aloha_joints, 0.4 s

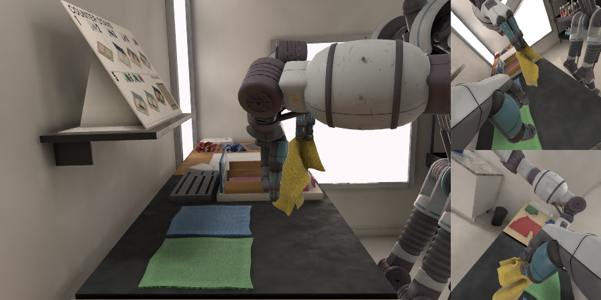R joints 85 16 -72 117 73 -72 6, 452 228 293, 0 1 -100, 0 100 1, 1, tips 22 48 151, 29 70 154, 6 69 153. L joints 48 74 -35 101 112 -79 -75, 550 437 205, 1 0 -100, 1 100 0, 51, tips 21 -22 153, 30 -93 155, 6 -94 154. Torso joints 527. Base. Camera 597 1208 434, 7 -98 -18, -100 -7 -4
[0.843, 1.294, -0.609, 1.756, 1.957, -1.382, -1.301, 0.43, 0.021, -0.022, 0.153, 0.030, -0.093, 0.155, 0.006, -0.094, 0.154, 1.477, 0.282, -1.262, 2.043, 1.266, -1.249, 0.098, 0.01, 0.022, 0.048, 0.151, 0.029, 0.070, 0.154, 0.006, 0.069, 0.153, 0.527, 0.000, 0.000, 0.000]

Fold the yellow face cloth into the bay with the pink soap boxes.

[0.843, 1.294, -0.609, 1.756, 1.957, -1.382, -1.301, 0.43, 0.021, -0.023, 0.153, 0.030, -0.093, 0.155, 0.006, -0.094, 0.154, 1.481, 0.265, -1.256, 1.975, 1.284, -1.240, 0.044, 0.00, 0.023, 0.059, 0.148, 0.029, 0.061, 0.150, 0.006, 0.066, 0.152, 0.527, 0.000, 0.000, 0.000]
